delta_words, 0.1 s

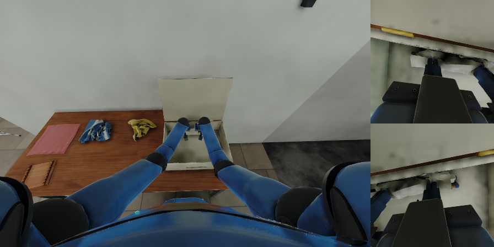R 117 831 553, -1 93 37, 100 0 3, 2. L -15 831 548, -1 93 37, 100 0 4, 2. Base. Camera 901, 0 80 60, 100 0 0

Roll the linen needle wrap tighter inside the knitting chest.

R left 1 away 4 tipaway 2 open 1 L down 1 away 4 tipaway 2 close 2 B500500500
